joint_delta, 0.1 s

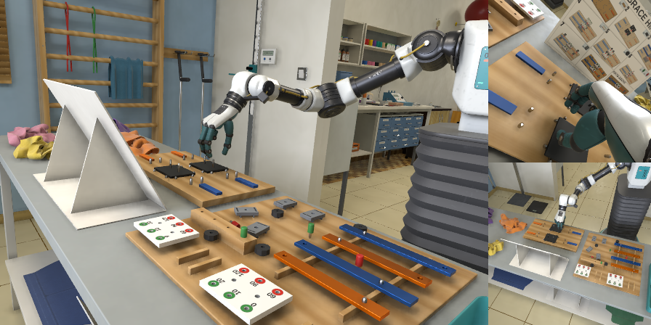R joints 18 56 81 51 -64 1, 490 -593 89, -2 -3 -100, 99 -16 -1, 40, tips 15 21 124, 24 78 125, 6 73 125, -10 40 66, -21 39 60. Torso joints 332. Base. Camera 1222 128 315, -74 -62 -24, -66 75 7

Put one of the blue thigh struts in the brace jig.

R535413550384439560497t500500500i500496500m500499500r500500500l500500500 B500500500
